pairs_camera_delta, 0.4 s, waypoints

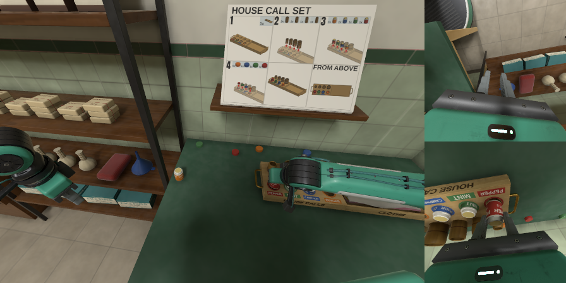R 249 144 623, 5 29 96, -100 -7 7, 37. L -389 157 458, -1 67 74, -88 -35 31, 24. Base. Head -8 40. Camera 1415, 0 -76 -64

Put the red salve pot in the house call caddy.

R: position x=+1 y=+7 z=+6 rotation rx=+0.2 ry=+0.0 rz=+0.0 grip=-3 | L: position x=+0 y=+0 z=+0 | base forward=+0 left=+0 turn_left=+0.0
